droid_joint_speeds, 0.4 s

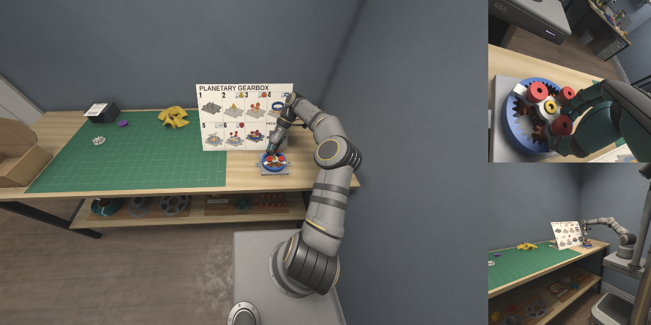R joints 30 57 46 58 -8 99 -126, 501 2 67, 1 1 -100, -69 72 0, 29, tips 12 18 105, 20 60 106, 6 60 105. Torso joints 450. Base. Camera 15 155 615, 61 -2 -79, -4 -100 0

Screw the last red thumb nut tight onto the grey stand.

[-0.26, 0.12, -0.02, -0.25, -0.38, 0.36, -0.69, 0.93, 0.001, 0.019, 0.000, 0.000, -0.023, 0.000, 0.000, -0.015, 0.000, 0.000, 0.000, 0.000, 0.000]
